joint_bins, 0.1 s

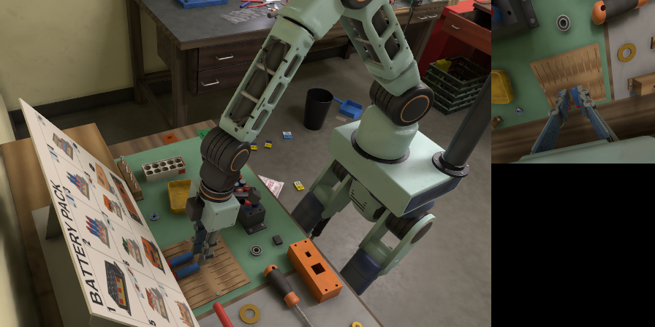R joints 11 37 16 108 -20 31 19, 541 18 62, 13 0 -99, 1 100 0, 20. Torso joints 371. Base. Camera 790 469 795, -44 -60 -67, -85 51 11

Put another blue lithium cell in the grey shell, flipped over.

130 131 131 128 123 127 132 37 128 128 128 128
